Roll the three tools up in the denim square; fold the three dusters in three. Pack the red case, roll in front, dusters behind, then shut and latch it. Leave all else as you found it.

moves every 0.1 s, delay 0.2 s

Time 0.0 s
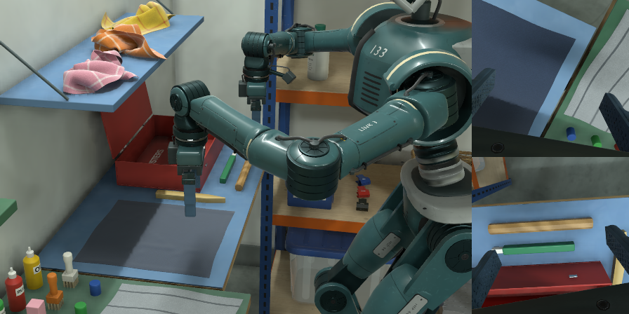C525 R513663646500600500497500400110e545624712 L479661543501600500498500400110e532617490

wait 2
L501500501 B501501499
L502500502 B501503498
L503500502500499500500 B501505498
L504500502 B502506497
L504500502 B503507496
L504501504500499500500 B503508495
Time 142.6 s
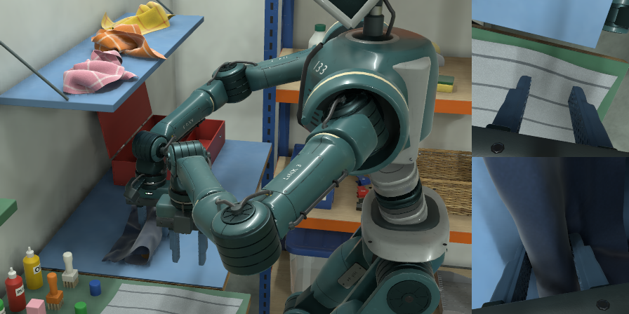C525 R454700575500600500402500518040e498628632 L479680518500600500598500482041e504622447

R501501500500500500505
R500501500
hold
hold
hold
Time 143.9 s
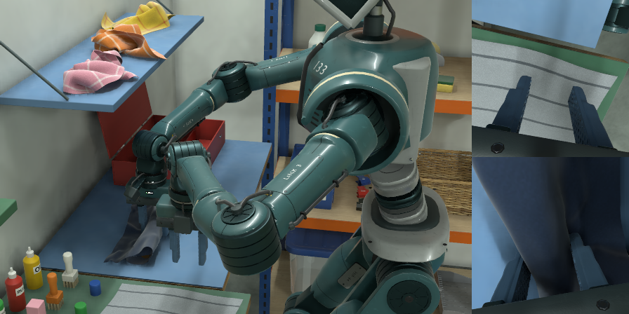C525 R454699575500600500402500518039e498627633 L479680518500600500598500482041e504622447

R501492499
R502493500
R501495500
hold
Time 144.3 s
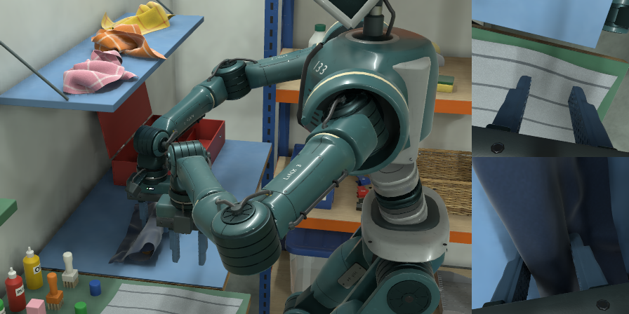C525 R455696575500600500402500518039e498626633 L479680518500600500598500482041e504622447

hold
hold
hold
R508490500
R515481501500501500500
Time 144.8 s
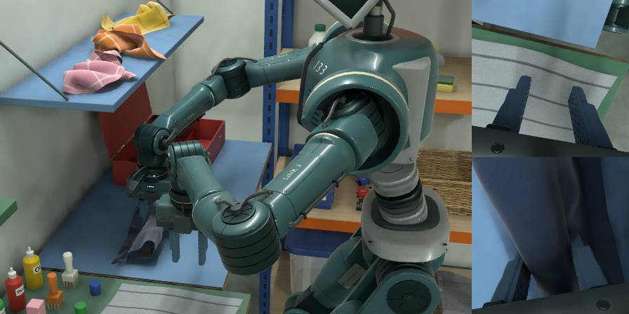C525 R455695575500600500402500518039e498626634 L479680518500600500598500482041e504622447

R517479504500502500500
R518482506
R518485509500501499500
R520487512
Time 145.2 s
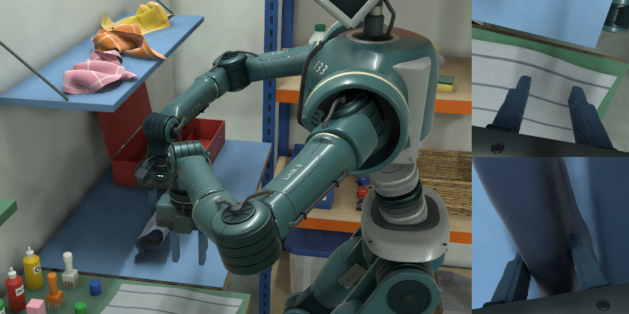C525 R461688576499600500402499520038e498623639 L479680518500600500598500482041e504622447

R521488517500500498500
R521489521
R521490524500500498504
R520491526
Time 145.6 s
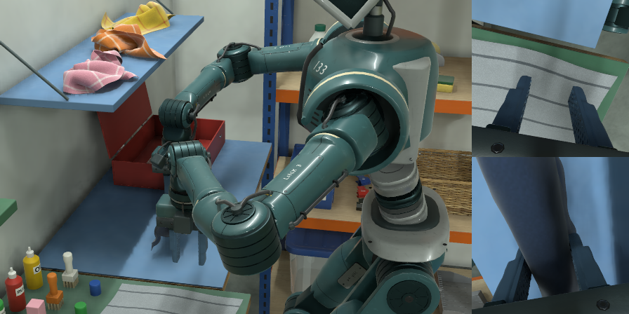C525 R470682582501600500402501520038e501620648 L479680518500600500598500482041e504622447

R517493527500500498500
R514496527
R510498528500500498500e515494523
R508499529500500498500
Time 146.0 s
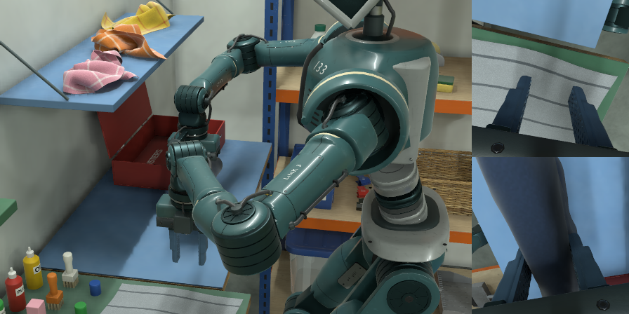C525 R478679593503600499402503520037e506618660 L479680518500600500598500482041e504622447

R507499529499500497500
R508499530499500497500
R508499531500500498504
R508500532500500498504
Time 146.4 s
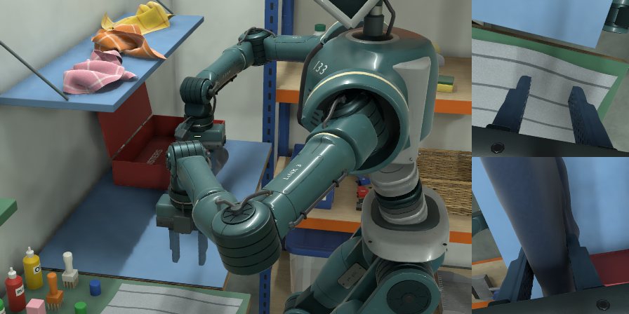C525 R482678608506600498402507520032e516616673 L479680518500600500598500482041e504622447

R507500531500500498504
R504500518500500498504
R502500505500500499504
R500501500500500500504 L500500499
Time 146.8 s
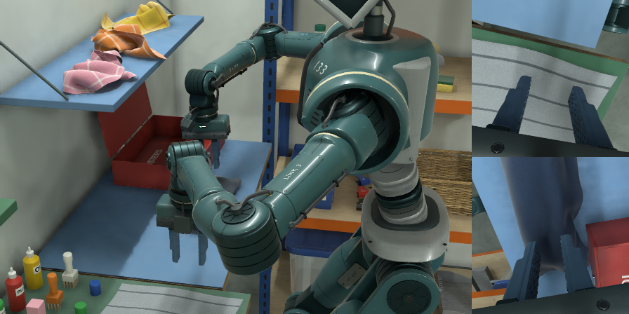C525 R484678620509600498403509520020e523615680 L479680518500600500598500482041e504622447

R500500500500500500504
R500500500500500500504
R500500500500500500504
R500500500500500500504
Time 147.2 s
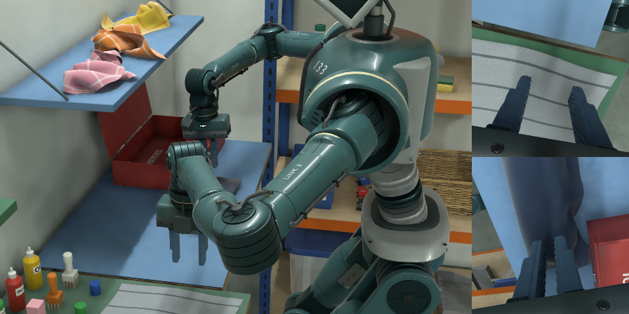C525 R485678620509600498403510520008e524615681 L479680517500600500598500482041e504622447

R500501498500500500524
R500502492500500501500
R500503486501501502540
R500504484501501503535
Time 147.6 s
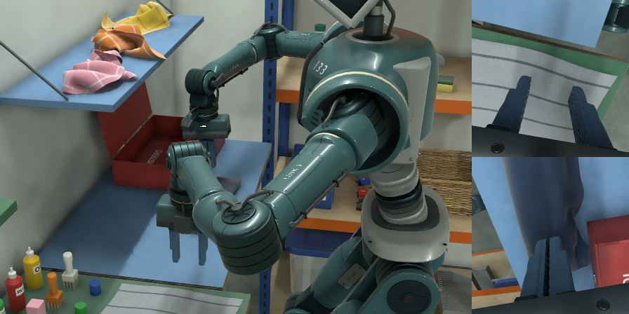C525 R485678619509600498403509520007e524615680 L479680517500600500598500482041e504622447

R501505484500501503540
R500506485500501502533
R500507487501501502540
R500508489501501503532
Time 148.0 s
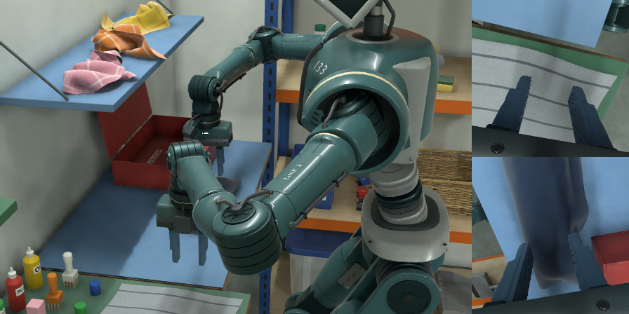C525 R485680612505600499403505522043e521617677 L479680517500600500598500482041e504622447

R501508490500501503540
R500508493500501502500
R500509495501501502500
R500511496
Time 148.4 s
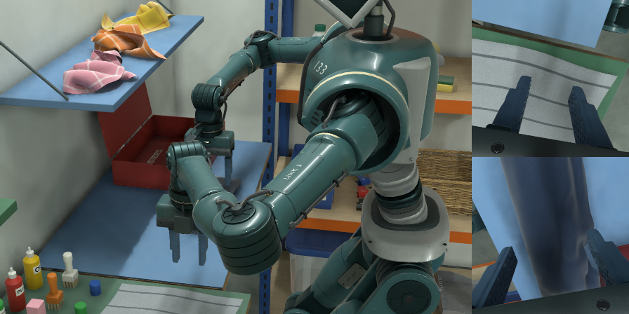C525 R485684608501600500403501523079e518619674 L479680517500600500598500482041e504622447

R500512497
R500513498
R501514498
R501515498
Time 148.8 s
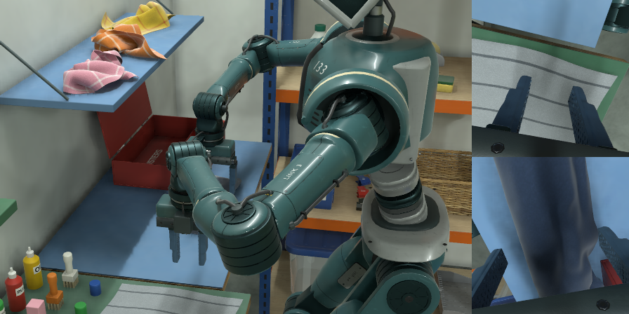C525 R485689606500600500403500524096e517621672 L479680517500600500598500482041e504622447

R500516499
R500518499
R500517500
R500510500
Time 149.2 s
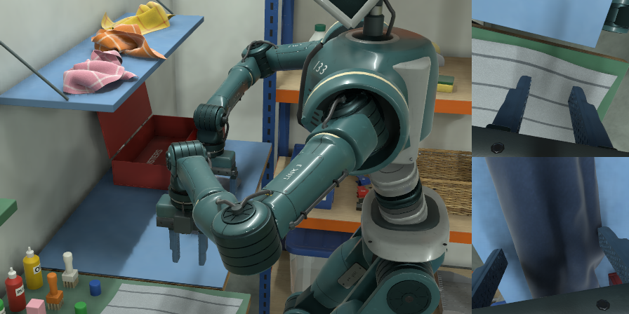C525 R485696605500600500403500524096e517625671 L479680517500600500598500482041e504622447

hold
hold
R500500500499500500496
hold
R500500500500500500496
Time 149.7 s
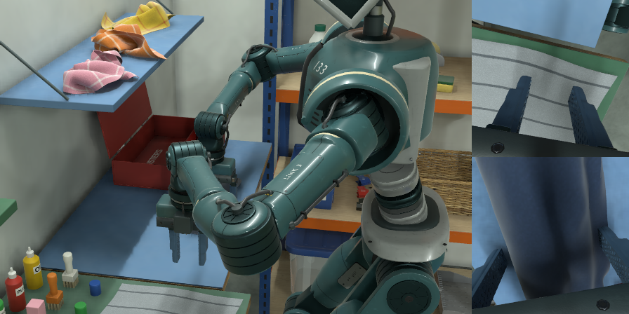C525 R485699605500600501403500524096e517627670 L479680517500600500598500482041e504622447

R500500500500500500496
R500500500500500500496
R500500500500500500496
R500500500500500500496
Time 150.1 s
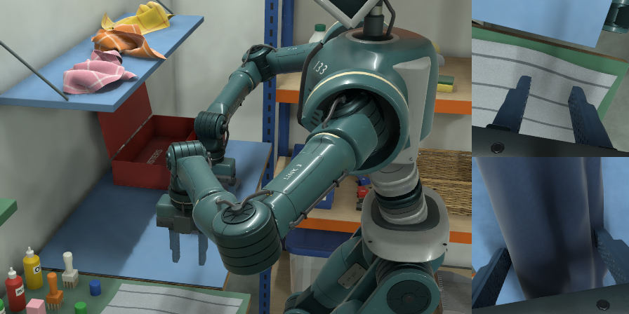C525 R485700605500600500403500524088e517627671 L479680517500600500598500482041e504622447

R500500500500500500496
R500500500500500500496
R500500500500500500496
R500500500500500500496
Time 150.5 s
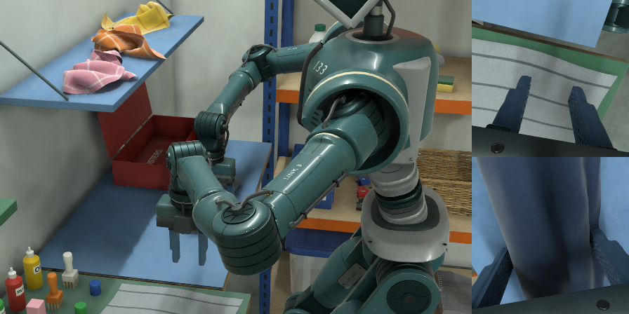C525 R485700605500600500403500524080e517627671 L479680517500600500598500482041e504622447

R500500500500500500496
R500500500500500500496
R500500500500500500496
R500500500500500500496
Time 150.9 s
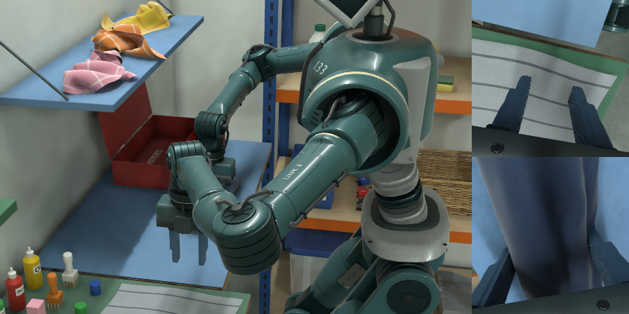C525 R485700605500600500403500524072e517627671 L479680517500600500598500482041e504622447

R500500500500500500496
R500500500500500500496
R500500500500500500496
R500500500500500500496
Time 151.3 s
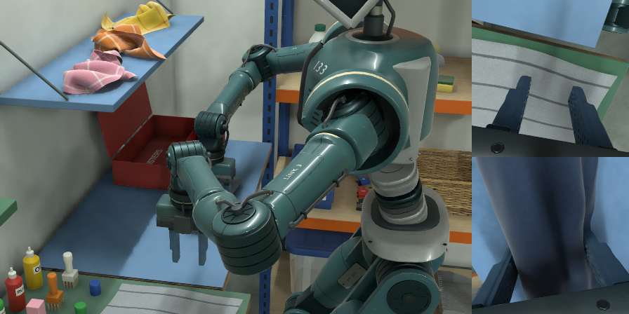C525 R485700605500600500403500524064e517627671 L479680517500600500598500482041e504622447

R500500500500500500496
R500500500500500500496
hold
hold
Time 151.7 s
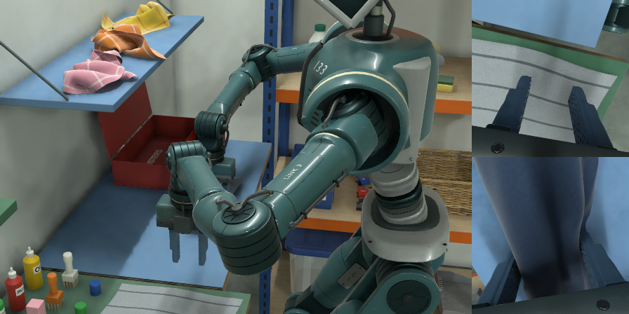C525 R485699605500600500403500524056e517627671 L479680517500600500598500482041e504622447

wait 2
R500500500500500500497
hold
R500500500500500500497
hold
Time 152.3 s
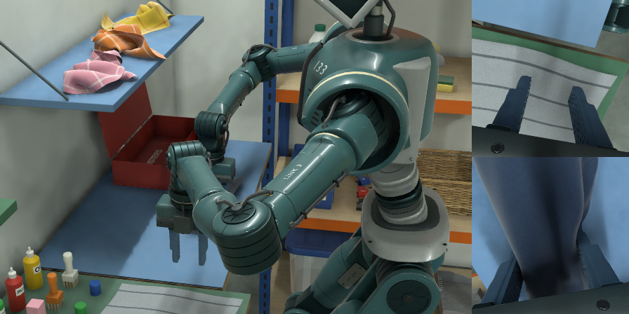C525 R485699605500600500403500524051e517627671 L479680517500600500598500482041e504622447

R500500500500500500497
hold
R500500500500500500497
hold
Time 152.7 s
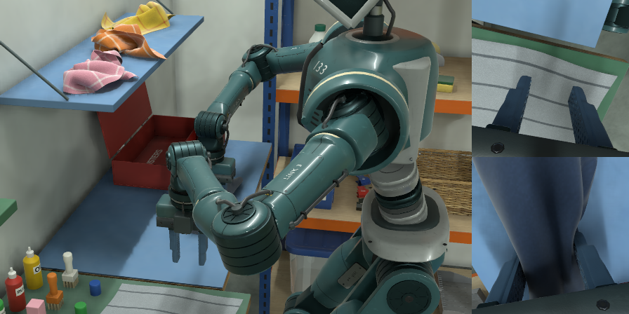C525 R485699605500600500403500524045e517627671 L479680517500600500598500482041e504622447

R500500500500500500497
hold
R500501500500500500497
hold
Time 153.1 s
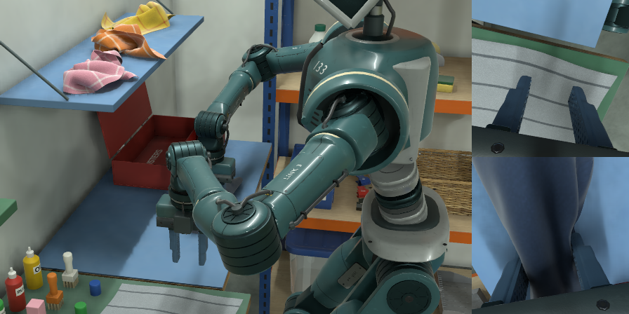C525 R485699605500600500403500524040e517627671 L479680517500600500598500482041e504622447

R501501500500500499497
hold
hold
hold
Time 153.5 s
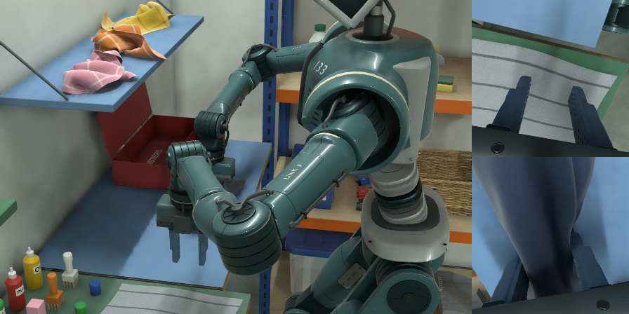C525 R485699605500600500403500524039e517627671 L479680517500600500598500482041e504622447

hold
hold
hold
hold
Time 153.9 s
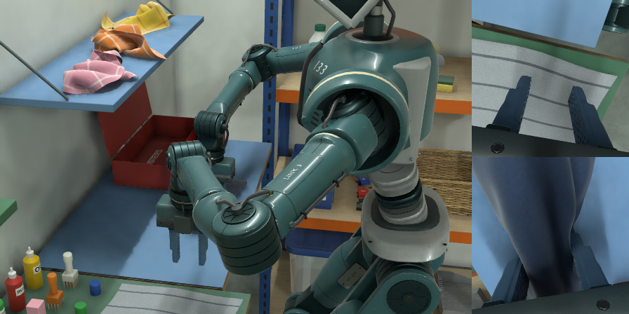C525 R485699605500600500403500524039e517627671 L479680517500600500598500482041e504622447

hold
hold
hold
hold
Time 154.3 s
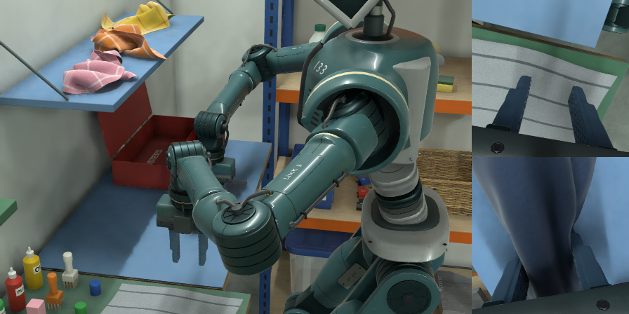C525 R485699605500600500403500524039e517627671 L479680517500600500598500482041e504622447

hold
hold
hold
hold
hold
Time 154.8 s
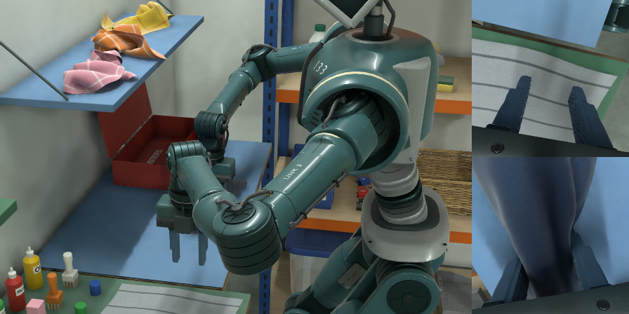C525 R485699605500600500403500524039e517627671 L479680517500600500598500482041e504622447

hold
hold
R499501501500500501497
R500500500
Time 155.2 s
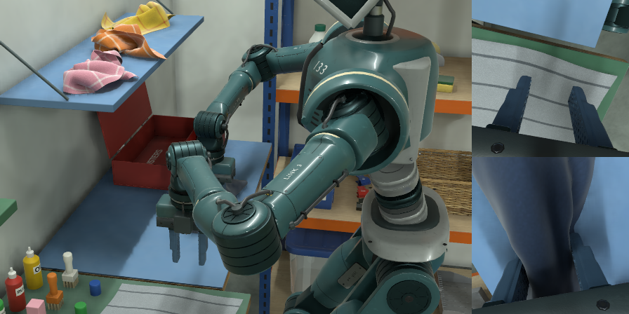C525 R485699605501600500403501524039e517627671 L479680517500600500598500482041e504622447

hold
hold
hold
hold
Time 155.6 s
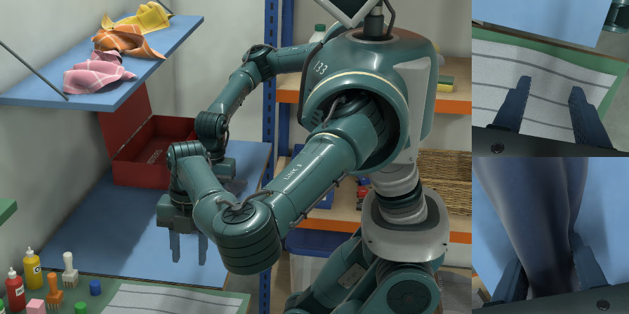C525 R485699605500600500403500524039e517627671 L479680517500600500598500482041e504622447

hold
R500500500
hold
hold
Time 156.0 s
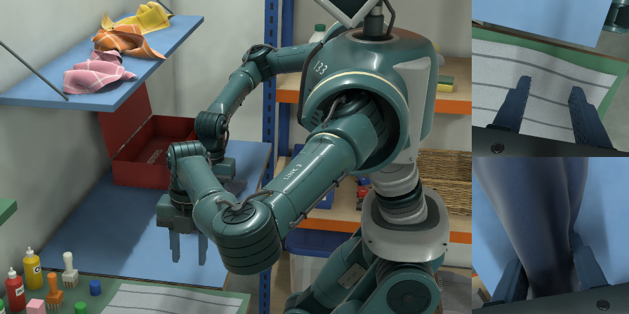C525 R485699605500600500403500524039e517627671 L479680517500600500598500482041e504622447

hold
hold
hold
hold
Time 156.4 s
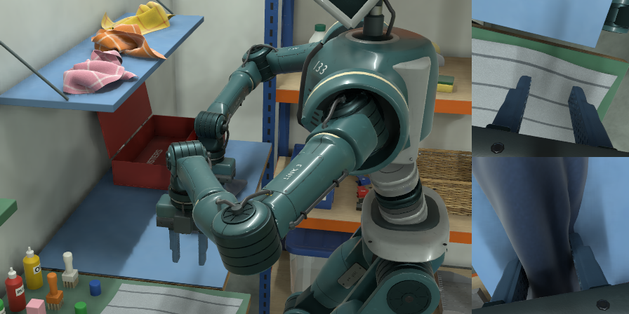C525 R485700605500600500403500524039e517627671 L479680517500600500598500482041e504622447

hold
hold
hold
hold
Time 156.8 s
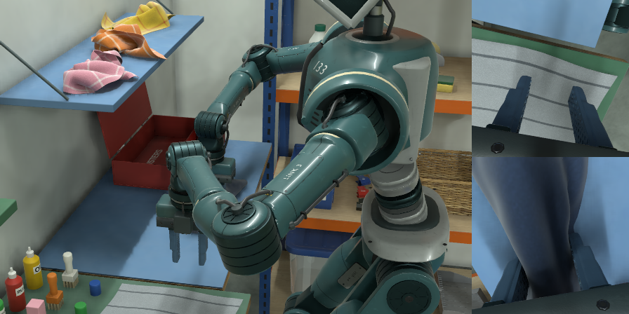C525 R485700605500600500403500524039e517627671 L479680517500600500598500482041e504622447

hold
hold
hold
hold
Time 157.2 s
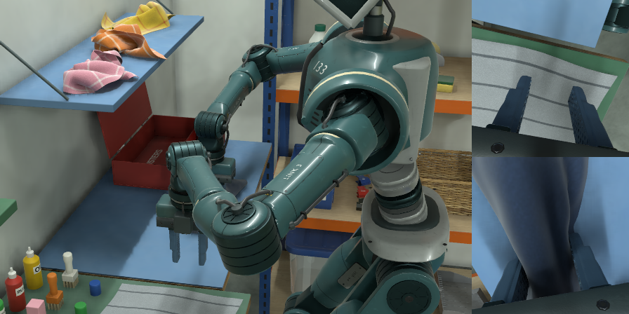C525 R485700605500600500403500524039e517627671 L479680517500600500598500482041e504622447

hold
hold
hold
hold
